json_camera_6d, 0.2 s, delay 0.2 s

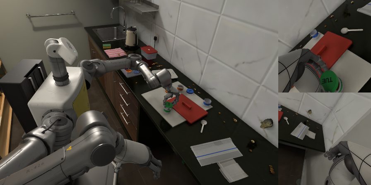R -10 243 565, -4 79 61, 100 3 3, 104, tips 9 -10 133, 25 112 135, 6 113 135, -11 113 131. L 203 73 1176, -22 80 56, -91 3 -41, 49, tips 13 -15 134, 26 -81 135, 6 -80 135, -11 -46 60. Base. Camera 855, 4 -79 -61
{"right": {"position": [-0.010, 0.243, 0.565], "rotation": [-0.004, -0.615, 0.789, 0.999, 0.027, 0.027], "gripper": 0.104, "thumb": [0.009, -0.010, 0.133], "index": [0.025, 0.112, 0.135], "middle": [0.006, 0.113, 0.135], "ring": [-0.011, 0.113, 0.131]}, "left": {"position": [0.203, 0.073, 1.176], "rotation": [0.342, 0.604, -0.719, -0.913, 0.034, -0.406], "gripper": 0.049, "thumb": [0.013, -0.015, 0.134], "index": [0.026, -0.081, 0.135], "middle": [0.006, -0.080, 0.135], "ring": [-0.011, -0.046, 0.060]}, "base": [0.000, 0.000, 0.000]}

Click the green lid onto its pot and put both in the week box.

{"right": {"position": [-0.010, 0.243, 0.565], "rotation": [-0.004, -0.614, 0.789, 0.999, 0.027, 0.027], "gripper": 0.104, "thumb": [0.009, -0.010, 0.133], "index": [0.025, 0.112, 0.135], "middle": [0.007, 0.113, 0.135], "ring": [-0.011, 0.113, 0.131]}, "left": {"position": [0.201, 0.082, 1.183], "rotation": [0.343, 0.604, -0.720, -0.913, 0.035, -0.406], "gripper": 0.034, "thumb": [0.013, -0.028, 0.132], "index": [0.025, -0.074, 0.134], "middle": [0.006, -0.075, 0.134], "ring": [-0.011, -0.046, 0.060]}, "base": [0.000, 0.000, 0.000]}
